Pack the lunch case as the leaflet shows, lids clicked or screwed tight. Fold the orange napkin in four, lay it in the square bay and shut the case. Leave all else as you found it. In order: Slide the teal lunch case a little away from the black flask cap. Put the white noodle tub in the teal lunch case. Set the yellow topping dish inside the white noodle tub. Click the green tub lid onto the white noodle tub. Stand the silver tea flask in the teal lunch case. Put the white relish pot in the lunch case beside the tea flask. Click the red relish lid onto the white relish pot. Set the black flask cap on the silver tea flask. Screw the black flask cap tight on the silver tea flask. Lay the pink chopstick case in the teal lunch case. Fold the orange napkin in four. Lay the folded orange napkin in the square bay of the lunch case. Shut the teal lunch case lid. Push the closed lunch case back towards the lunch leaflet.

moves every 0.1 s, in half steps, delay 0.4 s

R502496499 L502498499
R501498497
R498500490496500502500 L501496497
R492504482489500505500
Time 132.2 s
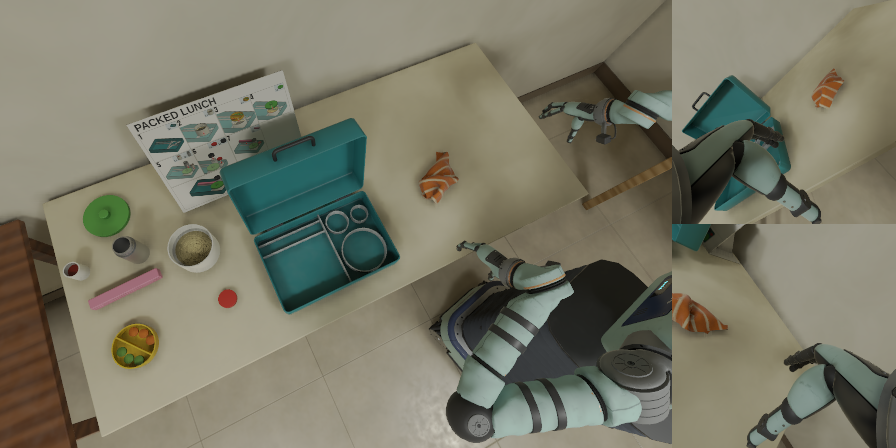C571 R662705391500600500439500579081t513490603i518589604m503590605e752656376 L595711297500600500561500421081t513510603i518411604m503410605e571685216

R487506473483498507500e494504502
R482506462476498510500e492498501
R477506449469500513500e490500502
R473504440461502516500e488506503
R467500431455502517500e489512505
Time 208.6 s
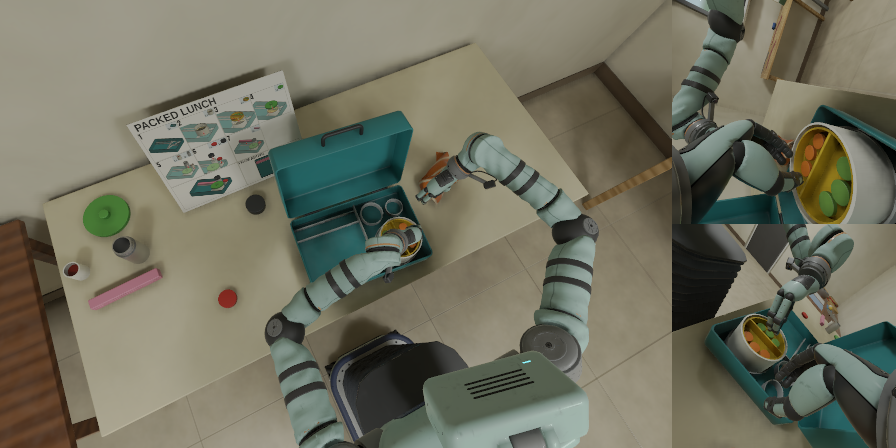C571 R575728347500600500410500457024t513521605i517557606m503558605e648691309 L556731321497592540406511468021t513477605i518444605m503444605e479711255

hold
B501503497
B505511486
B510521472
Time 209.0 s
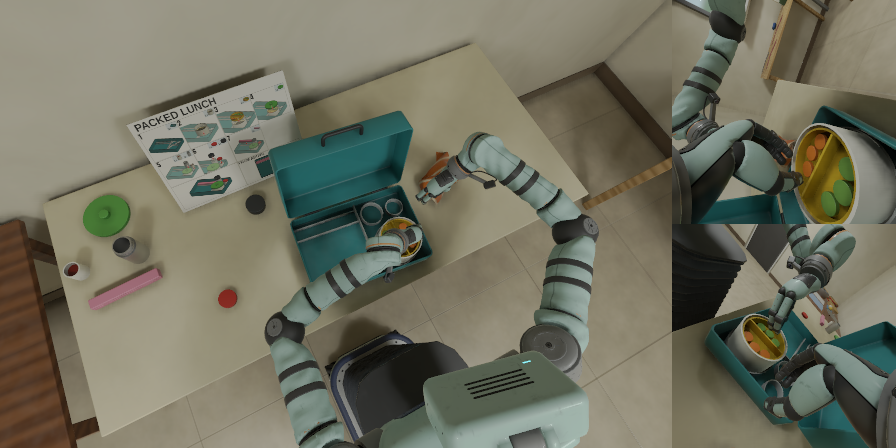C571 R575728347500600500410500457024t513521605i517557606m503558605e648691309 L556730321497592540406511468021t513477605i518444605m503444605e479711255

B516532459
B521541448
B524548439
B527552432
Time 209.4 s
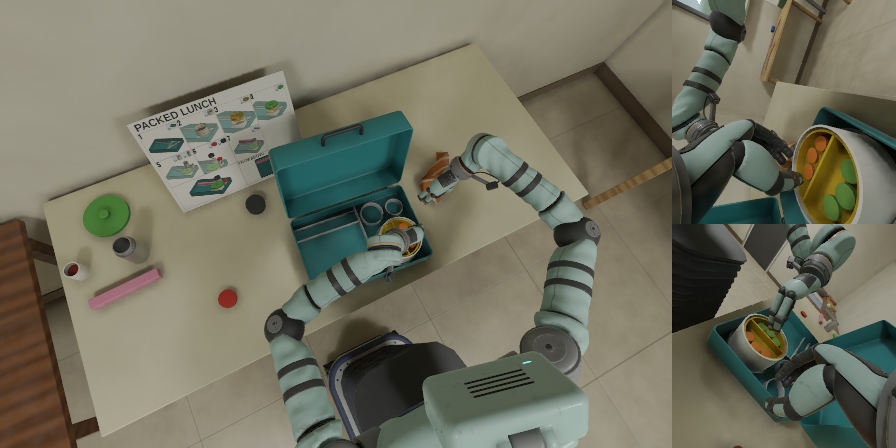C571 R577728346499600500409499460024t513521605i517557606m503558605e647691308 L557730321498592540405510471021t513477605i518444605m503444605e477711257

B529554429
L502498499 B528554430
B527551433
B524546440
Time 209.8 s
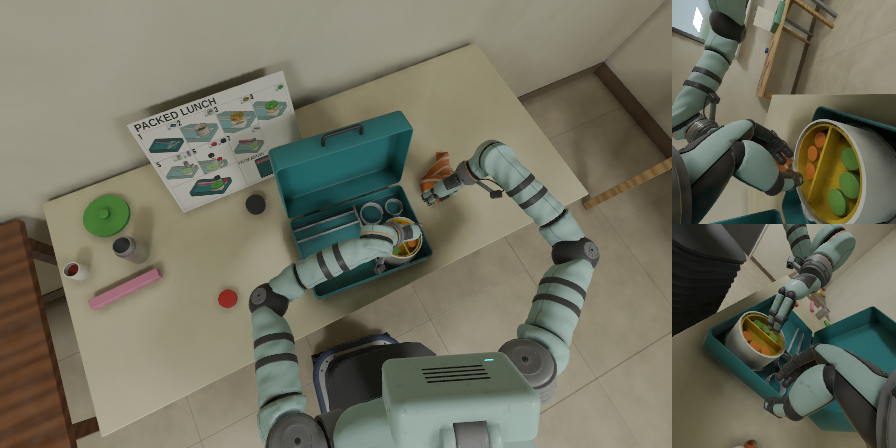C571 R581728344500600500402500478024t513521605i517557606m503558605e643691292 L556730323506592540401511490021t513477605i518444605m503444605e466711277

B520539450
B515530461
B509520474
B504509489
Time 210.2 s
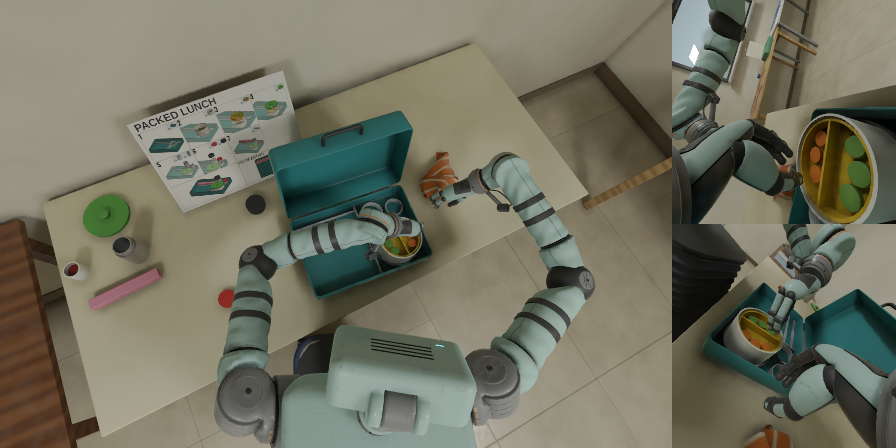C571 R586728342500600500400500497024t513521605i517557606m503558605e638691280 L558730325513592538401511508021t513477605i518444605m503444605e461711294

hold
hold
hold
hold
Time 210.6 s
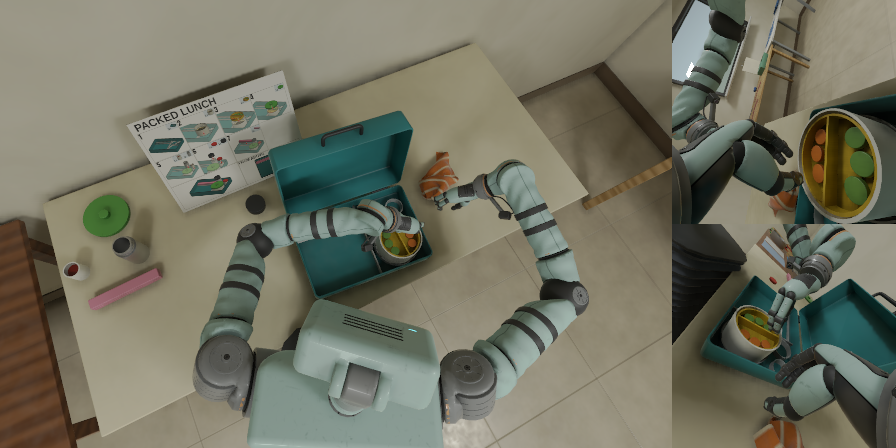C571 R588728340500600500400500507024t513521605i517557606m503558605e633691271 L558731327517592536402511519021t513477605i518444605m503444605e459710308

hold
hold
hold
hold
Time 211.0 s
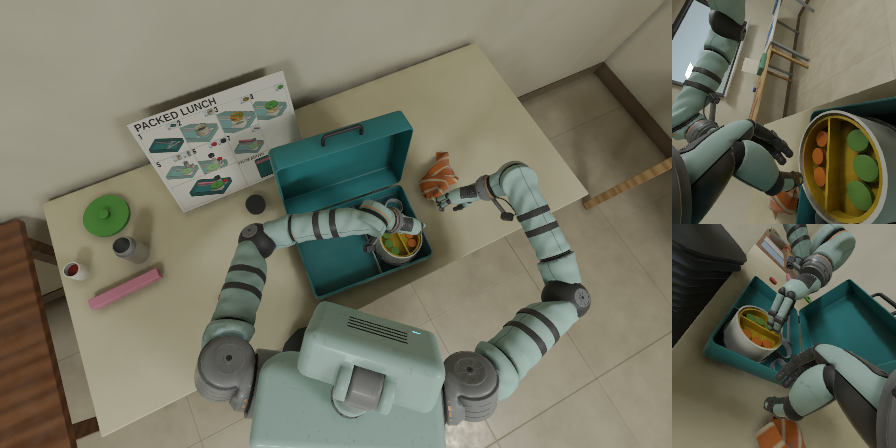C571 R589728339500600500400500507024t513521605i517557606m503558605e632691271 L559731326517592536402511519021t513477605i518444605m503444605e459710308

hold
hold
hold
hold
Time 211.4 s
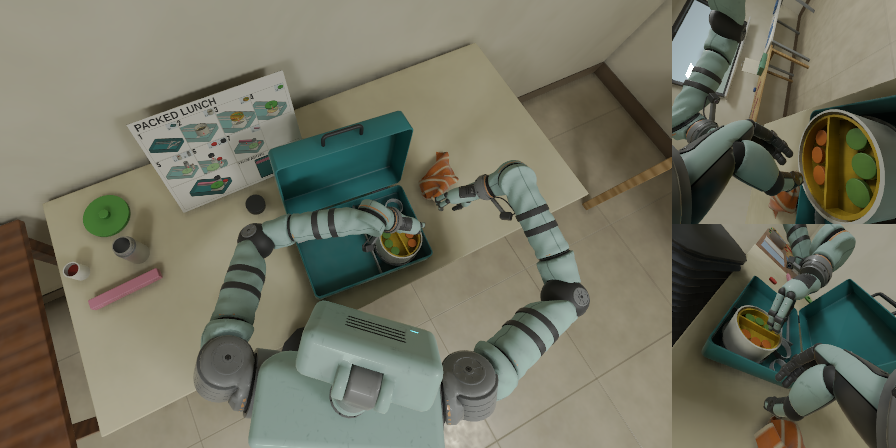C571 R588728340500600500400500507024t513521605i517557606m503558605e632691271 L559731327517592536402511519021t513477605i518444605m503444605e459711308

hold
L467490499499492498500t500504500i500496500m500496500
L433484500496484495500t500510500i500490500m500490500
L409480501495480493500t500511500i500489500m500489500
L399476501494480492500
L395474498494480490500
L397474497494480490500
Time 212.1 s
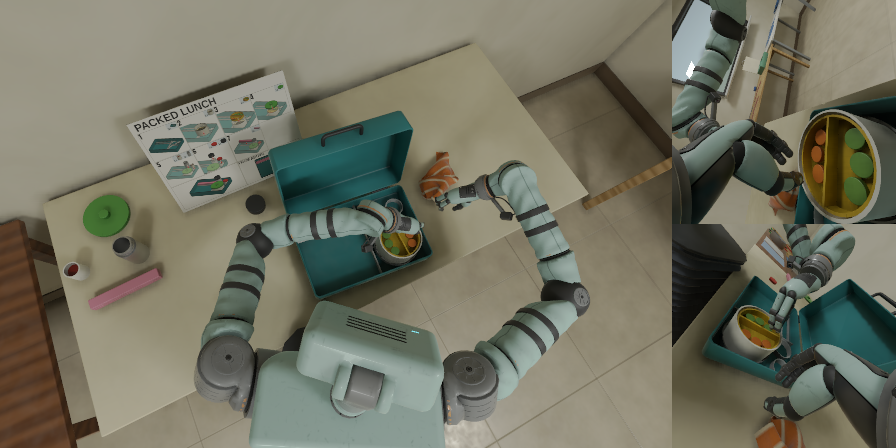C571 R588728340500600500400500507024t513521605i517557606m503558605e632691271 L556730327517592536402511516022t513478605i518444605m503443605e456711308

L397476497494480492500e406504466
L394476496496480491500
L393476497495480489500
L394476496495480489500
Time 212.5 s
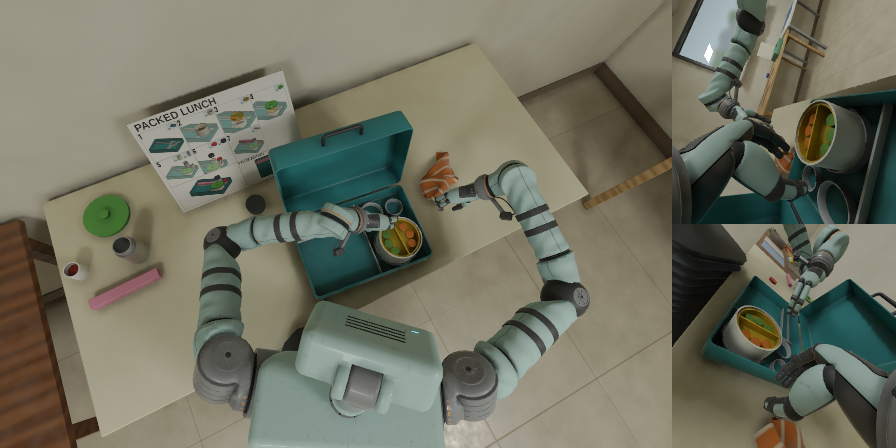C571 R588728340500600500400500507024t513521605i517557606m503558605e632691271 L535725327518592535402519500043t513488605i518433605m503433605e436712306

L395478498496480491500
L395480498495480493500
L393482499495478493500e420472423
L394484501495476493500e426470416
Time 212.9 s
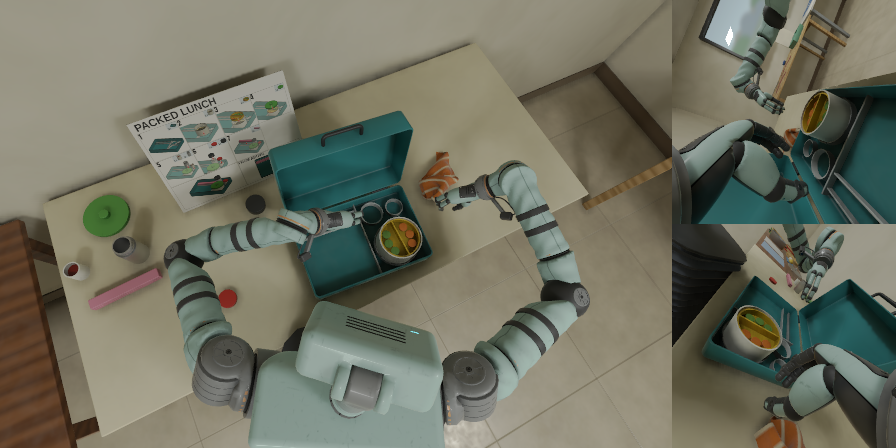C571 R588728340500600500400500507024t513521605i517557606m503558605e632691271 L512720327520591535405527485043t513489605i518433605m503433605e414712296

L395486503496476495500e435458412
L397486502496474495500e445450410
L399490503495474498500e452452412
L402494504495476498500e466458419
